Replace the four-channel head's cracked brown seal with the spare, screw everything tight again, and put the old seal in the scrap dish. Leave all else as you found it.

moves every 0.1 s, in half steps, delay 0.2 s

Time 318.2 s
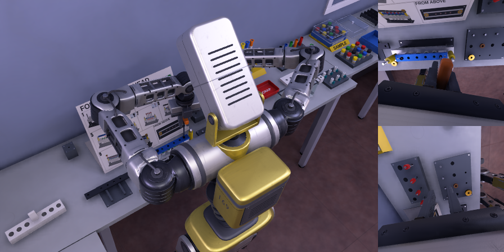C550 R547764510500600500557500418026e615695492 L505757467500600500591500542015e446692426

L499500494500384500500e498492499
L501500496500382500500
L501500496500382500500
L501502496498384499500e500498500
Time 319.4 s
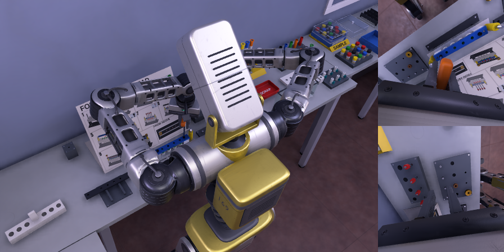C550 R547764510500600500557500418026e616695492 L505757465500600500400500506015e446689426

L502500504500382500500e506488502
L502500504500384500500
L502500504500392500500
L501506503500432500500
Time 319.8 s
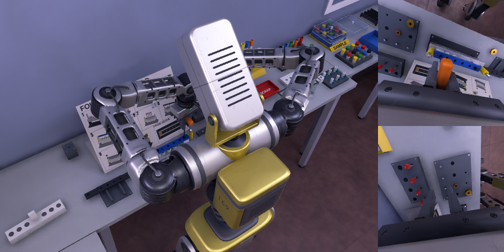C550 R547764510500600500557500418026e615695492 L506757465500600500433500426015e447686427

L499512502
L500510500
L500504500502500501500
hold
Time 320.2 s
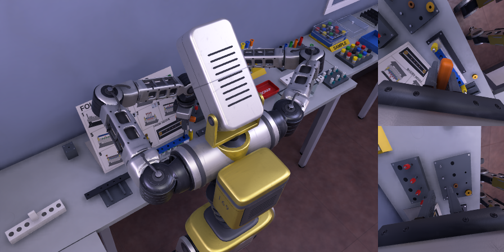C550 R547764510500600500557500418026e616695492 L506759466500600499479499402015e448687427

hold
L500502500500550500500
L499502497500598500500e497504498
L498502496501614498500
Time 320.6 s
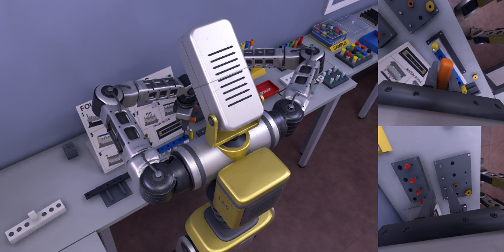C550 R547764510500600500557500418026e616695492 L506759465500600500474500403015e448687427

L497502498500618500500
L497502498500618500500e494510498
L496502499500618500500
L496502499500618500500
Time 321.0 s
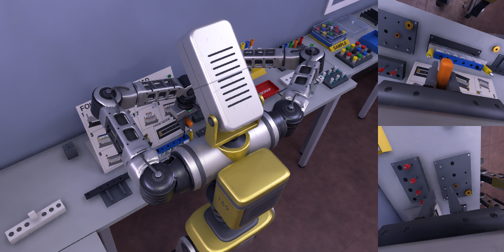C550 R547764510500600500557500418026e616695492 L506759465500600500415500447015e447688427

L494502501500616500500e497504498
L496502502500616500500
L496502502500616500500
L496502502500616500500e498502499
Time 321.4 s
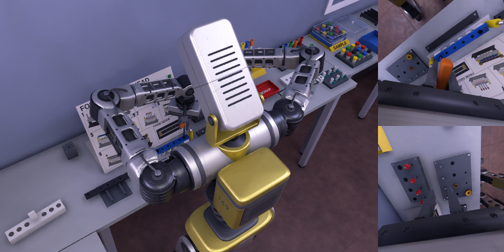C550 R547764510500600500557500418026e615695492 L505759465500600500406500533015e446690426

L495502504500616500500
L498502503500616500500
L498502503500616500500
L499502504500618500500e502500501
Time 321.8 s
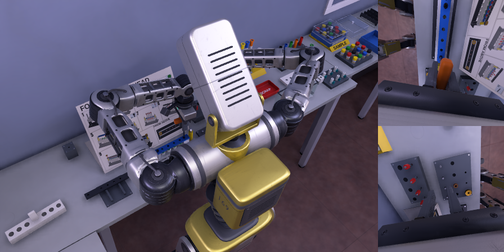C550 R547764510500600500557500418026e616695492 L504759465500600500466500594015e445691426

L499502504500618500500
L501502506502616501500
L502502504502616501500
L502502504500616500500e502500501
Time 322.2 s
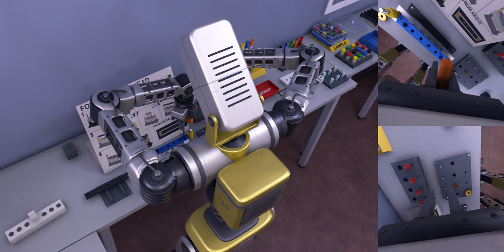C550 R547764510500600500557500418026e616695492 L504759466500600499551500586015e445692426

L502502504500616500500
L503502502500616500500
L503502502500616500500e500502500
L503502499501616498500
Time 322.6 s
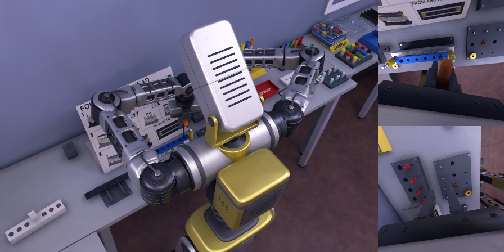C550 R547764510500600500557500418026e616695492 L505759467500600499599500515015e446693427

L503500499503610499500
L502494501502568501500
L501488503500516500500
L498490503500454500500e500488500
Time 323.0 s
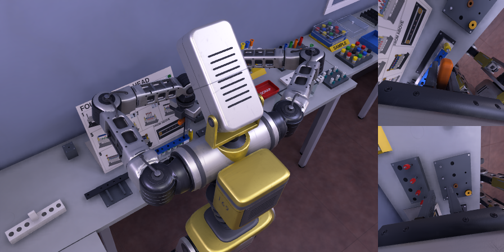C550 R547764510500600500557500418026e616696492 L506759466500600500576500434015e446694427

L497496501500406500500e500490500
L496500499500388500500
L496502499500384500500e497498498
L496500499500384500500
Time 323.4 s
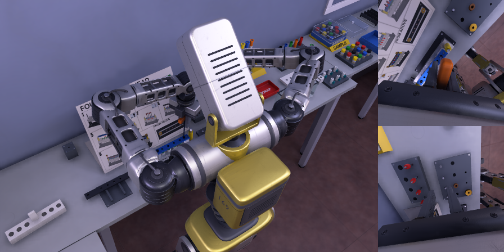C550 R547764510500600500557500418026e615695492 L506757467500600500590500457015e446692427

L497498498500384500500e499488497
L498500496500384500500
L498498496499384502500
L498498496499384502500
